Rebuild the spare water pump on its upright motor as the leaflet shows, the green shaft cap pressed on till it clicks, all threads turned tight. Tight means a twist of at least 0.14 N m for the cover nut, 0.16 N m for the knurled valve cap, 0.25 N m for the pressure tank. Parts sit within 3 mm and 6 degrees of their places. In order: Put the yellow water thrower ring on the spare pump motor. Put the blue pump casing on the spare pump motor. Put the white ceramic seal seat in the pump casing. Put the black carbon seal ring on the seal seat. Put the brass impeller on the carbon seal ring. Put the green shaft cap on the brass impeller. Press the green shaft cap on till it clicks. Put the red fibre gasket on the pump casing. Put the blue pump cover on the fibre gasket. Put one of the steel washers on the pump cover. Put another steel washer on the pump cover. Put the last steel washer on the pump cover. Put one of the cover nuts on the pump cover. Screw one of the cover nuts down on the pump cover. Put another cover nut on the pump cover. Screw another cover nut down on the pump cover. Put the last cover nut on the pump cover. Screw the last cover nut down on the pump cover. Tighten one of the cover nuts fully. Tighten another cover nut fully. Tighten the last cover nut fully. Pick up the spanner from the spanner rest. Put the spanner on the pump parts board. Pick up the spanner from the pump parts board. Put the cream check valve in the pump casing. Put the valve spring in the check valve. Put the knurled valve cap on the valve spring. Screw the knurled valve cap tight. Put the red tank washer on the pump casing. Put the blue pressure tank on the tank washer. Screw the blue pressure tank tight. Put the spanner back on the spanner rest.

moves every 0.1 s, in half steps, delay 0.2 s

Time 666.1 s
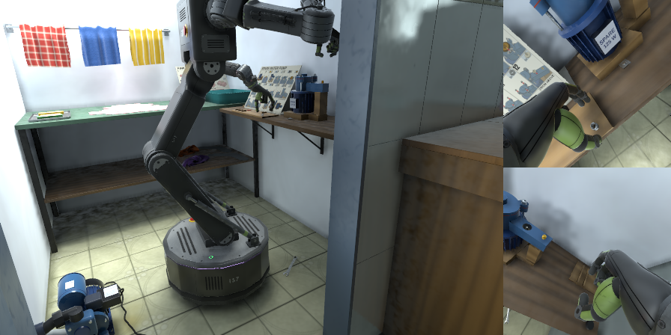C518 R577495581499600500587501550023t517521606i517573607m506544574r490540566l479539560e548472498 L515555664501600500406501465056t515487624i524416625m506416625r490460566l478461559e435489705

Lt500502500i500505500m500505500
Lt501491498i500504499m500504499r500500499l500500499
Lt500497500i500504500m500504500r500499500l501500500
Lt501488498i500507499m500506499r500500499l501500499
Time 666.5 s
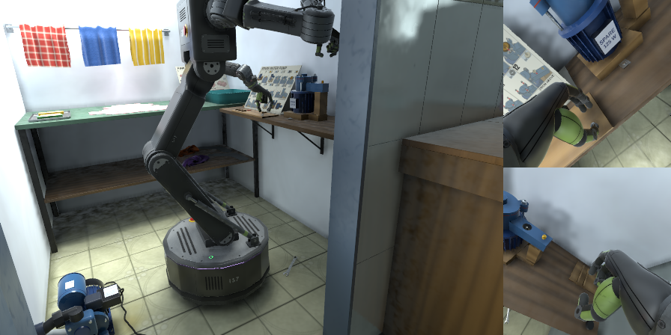C518 R577495581499600500587501550023t517521606i517573607m506544574r490540566l479539560e548472498 L515555664501600500406501465036t515479625i524427625m506428625r490460566l478461559e435489705

Lt499503501i500500501m500500501
Lt500495499i500502499m500503499l500499500
Lt499504501i500499501m500500501r500500501l500500501
Li500501500
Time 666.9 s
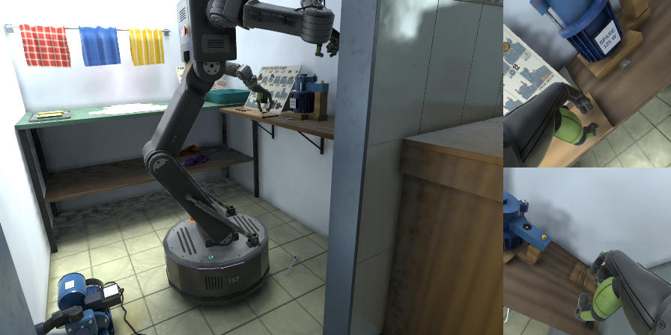C518 R577495581499600500587501550023t517521606i517573607m506544574r490540566l479539560e548472498 L515555664501600500406501465025t515472624i524432625m506432625r490460565l479461559e435489705

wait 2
L488506505
L480514507499500501500
L481522506
L491522502500502500500
